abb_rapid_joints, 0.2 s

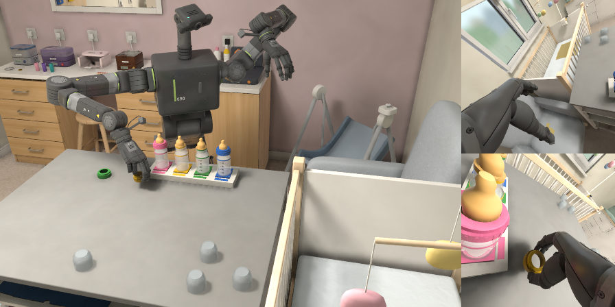R joints 119 71 -119 117 75 -44 26, 487 -277 51, 0 0 -100, 90 44 0, 46, tips 15 16 124, 24 78 125, 7 77 125, -10 40 61, -21 40 55. L joints 20 129 27 125 103 -67 62, 400 287 347, 17 4 -98, -96 -20 -18, 96, tips 15 12 123, 21 -106 124, 4 -106 125, -13 -107 122, -28 -104 102. Torso joints 184. Base. Camera 1852 -320 848, -85 24 -47, 29 96 -2
T_ROB_R: MoveAbsJ [119.5,71.4,-119.3,117.3,75.3,-43.7,25.9], vmax, fine, tool0;
T_ROB_R: g_MoveTo 46.4;
T_ROB_R: Set_thumb [14.9,16.1,124.0];
T_ROB_R: Set_index [23.8,78.0,125.1];
T_ROB_R: Set_middle [6.6,77.1,124.9];
T_ROB_R: Set_ring [-9.7,40.3,60.8];
T_ROB_R: Set_little [-20.6,39.8,54.8];
T_ROB_L: MoveAbsJ [19.8,129.4,26.6,125.5,102.7,-67.1,62.4], vmax, fine, tool0;
T_ROB_L: g_MoveTo 96.0;
T_ROB_L: Set_thumb [15.0,12.0,123.1];
T_ROB_L: Set_index [21.1,-105.6,124.2];
T_ROB_L: Set_middle [4.0,-106.2,125.3];
T_ROB_L: Set_ring [-12.6,-106.9,121.5];
T_ROB_L: Set_little [-28.2,-104.4,102.2];
Set_torso [184.4];
Set_base [0.0,0.0,0.0];

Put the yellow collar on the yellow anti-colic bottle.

T_ROB_R: MoveAbsJ [122.3,69.6,-115.0,114.2,95.8,-46.8,-0.2], vmax, fine, tool0;
T_ROB_R: g_MoveTo 31.5;
T_ROB_R: Set_thumb [16.8,38.7,119.1];
T_ROB_R: Set_index [22.5,65.3,123.1];
T_ROB_R: Set_middle [6.4,65.5,122.1];
T_ROB_R: Set_ring [-9.8,40.3,58.6];
T_ROB_R: Set_little [-20.6,39.7,52.8];
T_ROB_L: MoveAbsJ [19.7,129.4,26.6,125.5,102.7,-67.1,62.4], vmax, fine, tool0;
